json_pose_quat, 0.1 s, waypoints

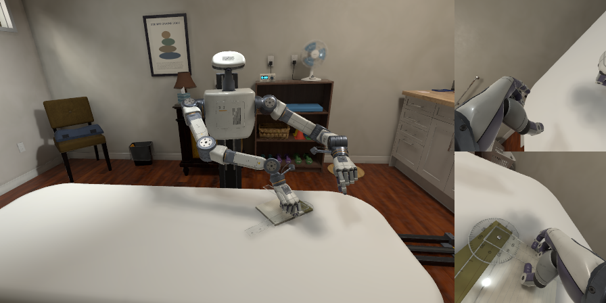R 594 215 10, 0 1 -100, 89 46 0, 21, tips 16 22 106, 17 71 108, 6 45 63, -11 43 56, -22 42 51. L 650 401 150, 44 0 -90, -85 32 -42, 51, tips 15 -2 124, 15 -92 125, 6 -43 74, -10 -41 66, -21 -39 59. Base. Camera 1426 -85 649, -93 4 -37, 6 100 -4
{"right": {"position": [0.594, 0.215, 0.010], "rotation": [0.004, -0.521, -0.854, -0.002], "gripper": 0.021, "thumb": [0.016, 0.022, 0.106], "index": [0.017, 0.071, 0.108], "middle": [0.006, 0.045, 0.063], "ring": [-0.011, 0.043, 0.056], "little": [-0.022, 0.042, 0.051]}, "left": {"position": [0.650, 0.401, 0.150], "rotation": [0.184, -0.570, 0.790, -0.131], "gripper": 0.051, "thumb": [0.015, -0.002, 0.124], "index": [0.015, -0.092, 0.125], "middle": [0.006, -0.043, 0.074], "ring": [-0.010, -0.041, 0.066], "little": [-0.021, -0.039, 0.059]}, "base": [0.000, 0.000, 0.000]}

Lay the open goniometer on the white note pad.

{"right": {"position": [0.594, 0.214, 0.006], "rotation": [0.001, -0.520, -0.854, 0.002], "gripper": 0.006, "thumb": [0.017, 0.025, 0.105], "index": [0.018, 0.066, 0.106], "middle": [0.006, 0.044, 0.064], "ring": [-0.011, 0.043, 0.057], "little": [-0.021, 0.041, 0.052]}, "left": {"position": [0.649, 0.400, 0.151], "thumb": [0.015, -0.003, 0.124], "middle": [0.006, -0.043, 0.073], "ring": [-0.010, -0.041, 0.065]}}
